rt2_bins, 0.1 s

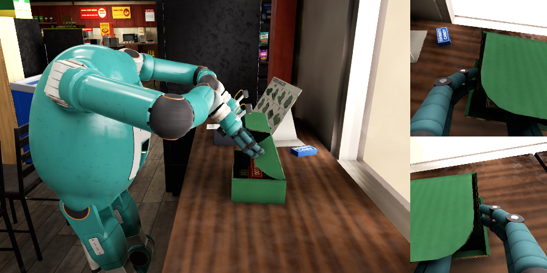R 510 -105 172, 70 -4 -72, -8 -100 -2, 0, tips 0 -6 145, 12 8 146, -12 8 146. L 511 120 171, 70 5 -71, 10 -99 3, 0, tips 0 7 145, 12 -7 146, -12 -8 146. Base. Camera 428 -1026 527, -8 94 -32, 100 8 -1

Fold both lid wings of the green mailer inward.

0 125 128 124 127 119 130 255 128 128 128 128 128 128 128 128 128 125 128 124 128 119 127 255 128 128 128 128 128 128 128 128 128 128 128 128
